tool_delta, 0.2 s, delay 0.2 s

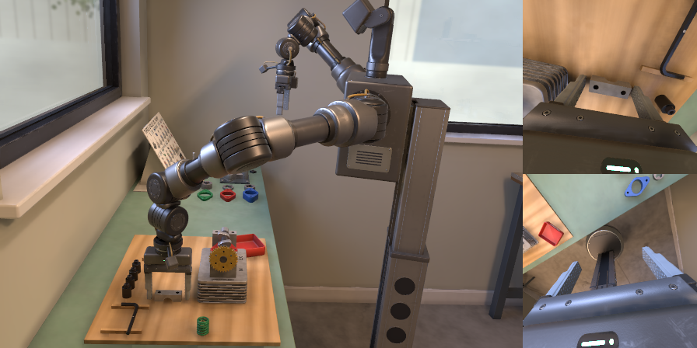R 91 260 1609, 0 100 0, 22 0 98, 110. L -196 644 998, 0 100 0, -100 0 -6, 82. Base. Camera 1533, 2 30 95, 100 -6 0

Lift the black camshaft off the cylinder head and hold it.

R500500500 L499500478500500500500 B500500500
